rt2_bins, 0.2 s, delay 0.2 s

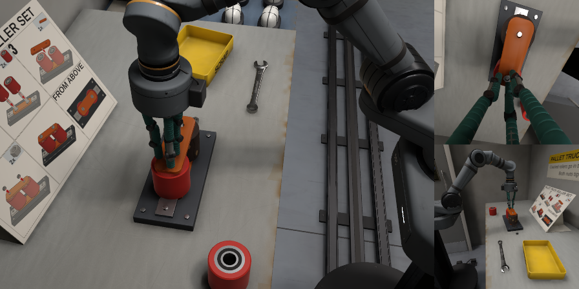R 588 57 126, 0 1 -100, -56 -83 -1, 22. Base. Camera 408 599 757, 11 -67 -73, -99 -17 1

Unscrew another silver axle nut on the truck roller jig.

0 128 128 128 128 128 128 207 128 128 128
